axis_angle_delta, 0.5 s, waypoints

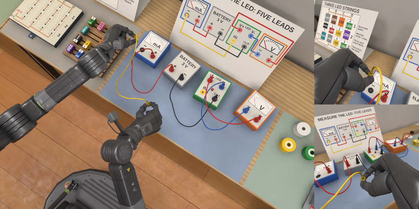R 569 -64 952, 55 43 -71, 70 -71 12, 0, tips 15 37 124, 16 57 126, 7 45 63, -10 43 56, -22 42 51. L 749 116 969, 56 -41 -72, -67 -73 -11, 0, tips 18 -37 124, 16 -57 125, 7 -45 63, -10 -43 56, -22 -41 51. Base. Camera 382 -233 1873, 22 15 -96, 54 -84 -1

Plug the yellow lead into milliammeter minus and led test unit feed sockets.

right position: 1.9 0.5 0.2; rotation: 0.77 0.63 0.07 6.2; thumb: 0.5 3.2 -1.6; index: 0.6 -3.1 -1.6; middle: 0.0 -0.1 0.1; ring: 0.0 -0.1 0.0; little: 0.1 0.0 0.1
left position: 0.3 0.9 -5.7; rotation: -0.77 0.64 0.00 4.9; thumb: 0.3 -3.2 -1.5; index: 0.7 3.2 -1.7; middle: 0.0 0.0 0.0; ring: 0.0 0.0 0.0; little: 0.1 0.1 0.1
base: 0.0 0.0 0.0
